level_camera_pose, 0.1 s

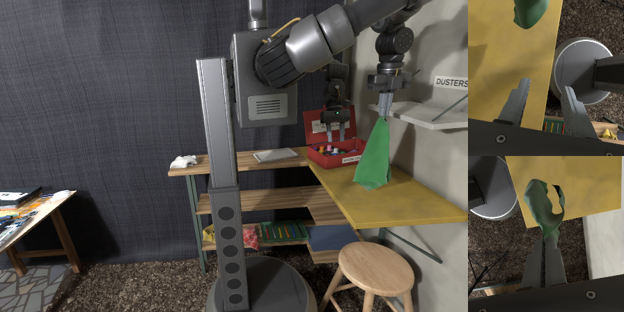R 476 188 787, 0 100 0, 100 0 1, 2. L 407 334 983, -4 92 -39, -100 -2 5, 39. Base. Camera 548, -3 36 93, 100 8 0
R619547447500600500600500501002 L602583496496592461400498505039 B500500500

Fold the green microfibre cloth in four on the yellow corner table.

R619547444500600500600500501002 L604586494495585448400498507043
